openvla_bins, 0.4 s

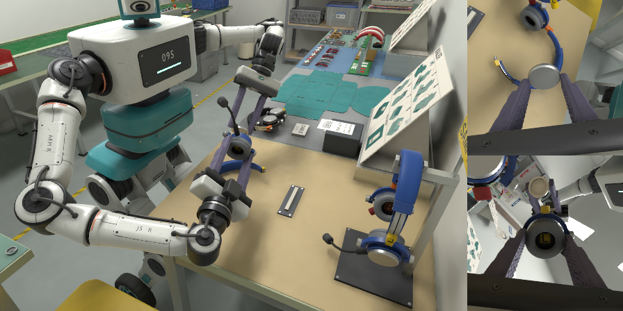R 10 -13 747, 25 -70 67, -73 -60 -34, 60. L 21 -84 918, -35 94 3, -91 -32 -27, 50. Base. Camera 592, -1 -83 -56

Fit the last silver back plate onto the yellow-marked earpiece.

128 128 128 128 128 128 87 131 141 51 46 137 126 79 128 128 128
